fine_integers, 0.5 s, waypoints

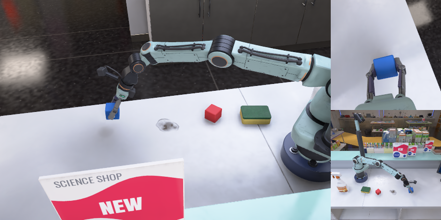R 587 240 75, 37 35 -86, 68 -73 -1, 43. Camera -35 697 721, 49 -57 -66, -79 -61 -5
58736,23953,7517,-26516,-10372,-7255,4293

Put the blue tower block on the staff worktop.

59722,24965,4517,-26398,-10541,-7420,3315
